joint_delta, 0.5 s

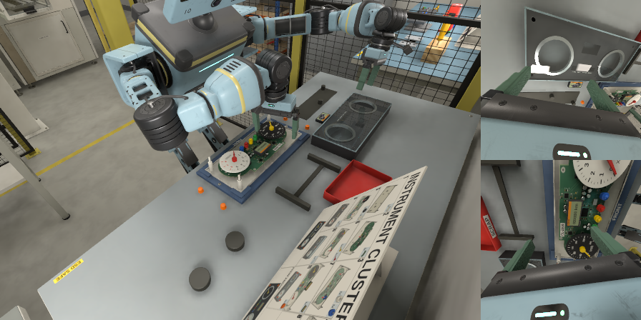R joints 127 27 -83 104 -84 95 -28, 485 -77 99, 3 5 -100, -97 -26 -4, 110. L joints 123 49 -77 75 102 -97 28, 596 324 111, 0 -28 -96, 0 -96 28, 110. Torso joints 345. Base. Camera 848 -611 596, -51 51 -69, 75 65 -6

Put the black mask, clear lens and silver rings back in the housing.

R487441517405474469268501 L481490488395523524399500
